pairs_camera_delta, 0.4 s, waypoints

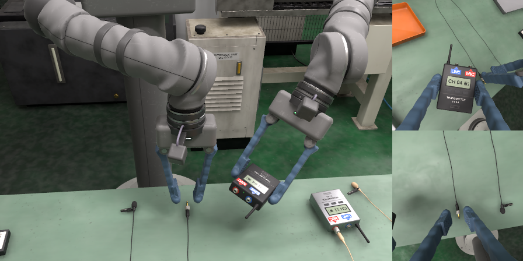R -18 118 718, -1 84 54, -100 2 -4, 24. L 109 92 673, -49 85 21, -78 -53 33, 63. Camera 1447, 1 -78 -62

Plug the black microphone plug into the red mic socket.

R: position x=+1 y=+12 z=+7 rotation rx=-0.6 ry=+1.0 rz=+0.5 | L: position x=+0 y=+0 z=+0 grip=-10
